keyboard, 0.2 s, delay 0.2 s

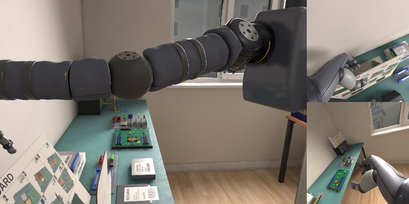R 370 140 1239, -81 58 -7, -8 0 100, 26, tips 15 19 124, 15 75 125, 7 44 74, -10 40 66, -21 39 60. L -367 271 521, 43 79 44, 87 -49 3, 39, tips 15 -19 124, 21 -74 125, 4 -74 125, -12 -75 122, -27 -76 109. Base. Camera 577, 0 25 97, 100 -1 0

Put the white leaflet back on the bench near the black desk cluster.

L> f4
